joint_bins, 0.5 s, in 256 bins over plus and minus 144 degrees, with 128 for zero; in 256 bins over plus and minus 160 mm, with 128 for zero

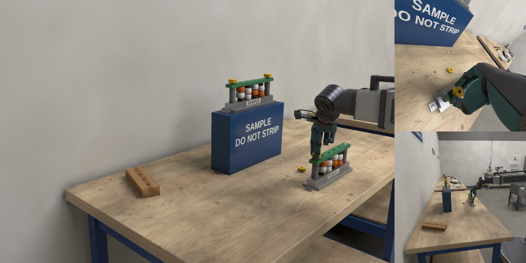R joints 1 87 54 -30 -63 56, 668 -78 119, 0 1 -100, 66 -75 0, 21, tips 15 30 121, 24 65 123, 6 67 123, -8 28 66, -17 31 57. Torso joints 697. Base. Camera -79 921 526, 79 -55 -27, -58 -82 0

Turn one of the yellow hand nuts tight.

126 128 211 125 97 172 18 127 119 132 129 134 129 128 133 130 128 128 128 128 128 128 128 128 128 128
